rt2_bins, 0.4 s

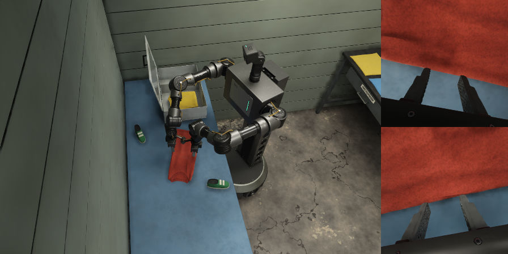R 588 -91 79, -4 3 -100, 62 79 0, 50. L 486 16 79, 4 -3 -100, -61 -79 0, 48. Base. Camera 1061 915 1772, -31 -52 -80, -86 51 0

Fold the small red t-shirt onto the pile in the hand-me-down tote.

0 128 136 96 129 128 129 138 128 120 96 129 128 127 144 128 128 128
